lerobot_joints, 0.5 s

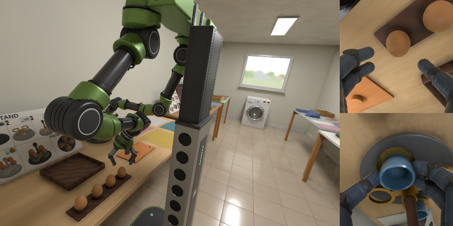R joints -14 12 82 -8 -53 -147, 608 -74 882, 5 22 -97, -98 20 0, 39, tips 0 -28 145, 12 29 146, -12 27 146. L joints -84 -57 137 -33 -103 -44, 153 220 914, 10 -9 -99, 64 77 -1, 59, tips 0 38 145, 12 -38 146, -12 -37 146. Torso joints 728. Base. Camera -336 763 1381, 42 -87 -26, -88 -46 11
{"right_j1.pos": -13.9, "right_j2.pos": 12.2, "right_j3.pos": 82.1, "right_j4.pos": -8.5, "right_j5.pos": -53.3, "right_j6.pos": -147.2, "right_grip.pos": 31, "right_thumb_x.pos": 0.0, "right_thumb_y.pos": -28.1, "right_thumb_z.pos": 145.0, "right_index_x.pos": 11.5, "right_index_y.pos": 28.6, "right_index_z.pos": 146.1, "right_middle_x.pos": -11.5, "right_middle_y.pos": 26.8, "right_middle_z.pos": 146.0, "left_j1.pos": -83.9, "left_j2.pos": -57.0, "left_j3.pos": 136.8, "left_j4.pos": -33.2, "left_j5.pos": -103.1, "left_j6.pos": -44.1, "left_grip.pos": 47, "left_thumb_x.pos": 0.0, "left_thumb_y.pos": 38.4, "left_thumb_z.pos": 145.0, "left_index_x.pos": 11.5, "left_index_y.pos": -37.6, "left_index_z.pos": 146.3, "left_middle_x.pos": -11.5, "left_middle_y.pos": -37.4, "left_middle_z.pos": 146.4, "t1.pos": 727.8, "forward.pos": 0.0, "left.pos": 0.0, "turn_left.pos": 0.0}

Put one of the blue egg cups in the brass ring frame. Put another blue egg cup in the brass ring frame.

{"right_j1.pos": -13.9, "right_j2.pos": 12.3, "right_j3.pos": 81.7, "right_j4.pos": -8.5, "right_j5.pos": -53.0, "right_j6.pos": -147.1, "right_grip.pos": 36, "right_thumb_x.pos": 0.0, "right_thumb_y.pos": -32.6, "right_thumb_z.pos": 145.2, "right_index_x.pos": 11.5, "right_index_y.pos": 32.9, "right_index_z.pos": 146.4, "right_middle_x.pos": -11.5, "right_middle_y.pos": 30.9, "right_middle_z.pos": 146.2, "left_j1.pos": -83.8, "left_j2.pos": -57.0, "left_j3.pos": 136.8, "left_j4.pos": -33.2, "left_j5.pos": -103.1, "left_j6.pos": -44.2, "left_grip.pos": 47, "left_thumb_x.pos": 0.0, "left_thumb_y.pos": 38.6, "left_thumb_z.pos": 145.0, "left_index_x.pos": 11.5, "left_index_y.pos": -38.0, "left_index_z.pos": 146.4, "left_middle_x.pos": -11.5, "left_middle_y.pos": -37.7, "left_middle_z.pos": 146.5, "t1.pos": 727.7, "forward.pos": 0.2, "left.pos": 0.0, "turn_left.pos": 0.0}
